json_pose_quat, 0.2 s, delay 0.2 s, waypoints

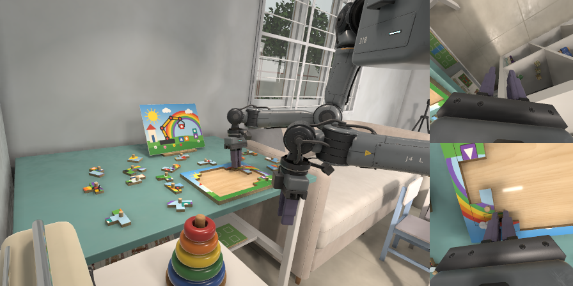R 389 -309 35, -12 13 -98, 75 67 0, 10. L 290 134 73, 0 0 -100, 0 100 0, 28. Base. Camera 482 690 408, 1 -96 -27, -100 -3 8
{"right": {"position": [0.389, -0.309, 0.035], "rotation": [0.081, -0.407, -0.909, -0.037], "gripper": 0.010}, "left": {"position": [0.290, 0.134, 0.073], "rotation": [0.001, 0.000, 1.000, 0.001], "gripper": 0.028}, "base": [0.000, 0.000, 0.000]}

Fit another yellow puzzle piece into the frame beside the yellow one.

{"right": {"position": [0.389, -0.309, 0.034], "rotation": [0.080, -0.409, -0.908, -0.037], "gripper": 0.000}, "left": {"position": [0.290, 0.135, 0.073], "rotation": [0.000, 0.000, 1.000, 0.000]}, "base": [0.000, 0.000, 0.001]}
